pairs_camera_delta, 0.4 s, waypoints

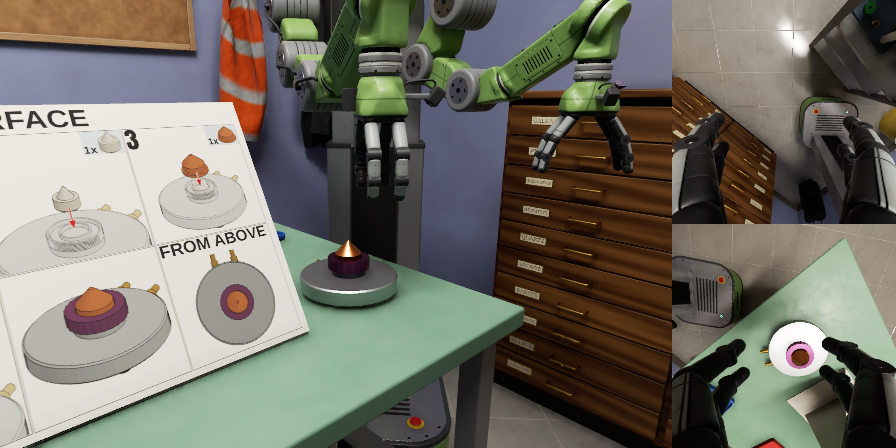R 63 -58 675, 1 97 25, 10 25 -96, 85, tips 19 -50 147, 18 50 147, -18 50 147, -18 -50 147. L 457 -110 865, 1 96 26, -99 -2 10, 126, tips 18 74 147, 18 -74 147, -18 -74 147, -18 74 147. Base. Camera 270, -1 -96 -26

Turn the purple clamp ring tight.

R: position x=+23 y=-18 z=+15 rotation rx=+0.8 ry=-0.2 rz=+0.0 grip=+1 thumb thumb_x=+0 thumb_y=+0 thumb_z=+0 index index_x=+0 index_y=+1 index_z=+0 middle middle_x=+0 middle_y=+0 middle_z=+0 ring ring_x=+0 ring_y=-1 ring_z=+0 | L: position x=-1 y=+0 z=+0 rotation rx=-0.1 ry=+0.0 rz=-0.1 | base forward=+0 left=+0 turn_left=+0.1
